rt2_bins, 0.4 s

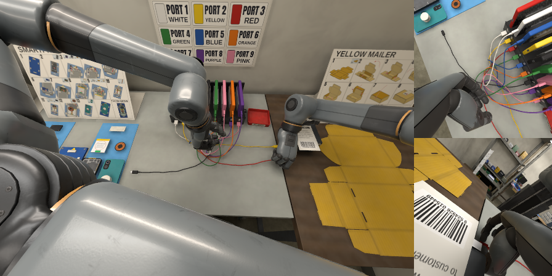R 446 -166 12, -5 11 -99, -99 -14 4, 0, tips 17 33 108, 25 56 109, 6 44 64, -13 42 57. L 385 72 160, 43 -64 -64, 28 -58 76, 16, tips 17 -30 124, 25 -63 125, 6 -63 125, -13 -40 66. Base. Head 18 58. Camera 116 22 577, 51 17 -84, 31 -95 0

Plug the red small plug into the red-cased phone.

0 125 139 160 147 120 163 255 128 127 128 128 129 128 128 128 128 128 129 127 128 128 128 128 128 128 212 128 128 128 128 128 128 128 128 128 128 128 128 128 128 128 128 128
